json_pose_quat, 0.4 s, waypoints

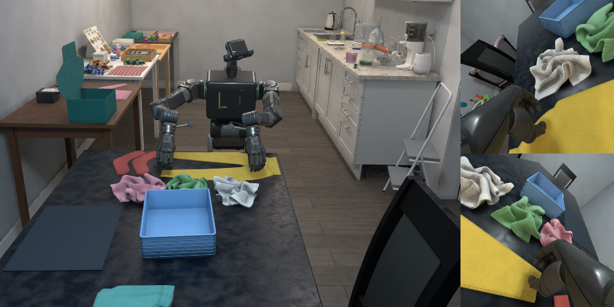R 767 -285 812, 0 1 -100, 100 -5 0, 23, tips 15 28 124, 21 66 125, 4 66 125, -12 67 122, -28 69 109. L 781 83 813, 0 0 -100, -98 -17 0, 23, tips 16 -29 123, 21 -67 125, 4 -69 125, -12 -69 122, -28 -71 110. Base. Camera 2671 -64 1632, -93 2 -37, 2 100 2
{"right": {"position": [0.767, -0.285, 0.812], "rotation": [0.003, -0.724, -0.689, -0.001], "gripper": 0.023, "thumb": [0.015, 0.028, 0.124], "index": [0.021, 0.066, 0.125], "middle": [0.004, 0.066, 0.125], "ring": [-0.012, 0.067, 0.122], "little": [-0.028, 0.069, 0.109]}, "left": {"position": [0.781, 0.083, 0.813], "rotation": [0.000, 0.766, -0.643, 0.000], "gripper": 0.023, "thumb": [0.016, -0.029, 0.123], "index": [0.021, -0.067, 0.125], "middle": [0.004, -0.069, 0.125], "ring": [-0.012, -0.069, 0.122], "little": [-0.028, -0.071, 0.110]}, "base": [0.000, 0.000, 0.000]}

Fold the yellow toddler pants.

{"right": {"gripper": 0.024, "thumb": [0.015, 0.027, 0.125], "index": [0.021, 0.066, 0.126], "ring": [-0.012, 0.068, 0.122]}, "left": {"rotation": [-0.006, 0.768, -0.641, 0.003], "gripper": 0.027, "thumb": [0.015, -0.025, 0.124], "index": [0.021, -0.068, 0.126], "middle": [0.004, -0.068, 0.125], "little": [-0.028, -0.070, 0.110]}}
